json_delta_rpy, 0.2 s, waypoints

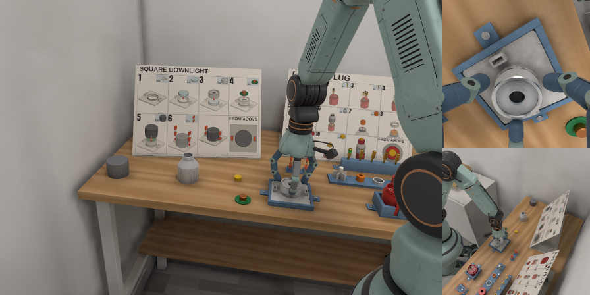R 287 -204 45, 0 0 -100, 52 86 0, 64, tips 0 -40 146, 35 20 146, -34 20 146. Base. Camera 2 517 497, 53 -73 -43, -79 -61 5

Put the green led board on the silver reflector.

{"arm": {"position": {"x": 0.1, "y": 0.0, "z": 15.7}, "thumb": {"thumb_x": 0.0, "thumb_y": -0.4, "thumb_z": 0.0}, "index": {"index_x": 0.2, "index_y": 0.2, "index_z": 0.0}, "middle": {"middle_x": -0.2, "middle_y": 0.2, "middle_z": 0.0}}, "base": {"forward": -0.1, "left": 0.0, "turn_left": 0.0}}
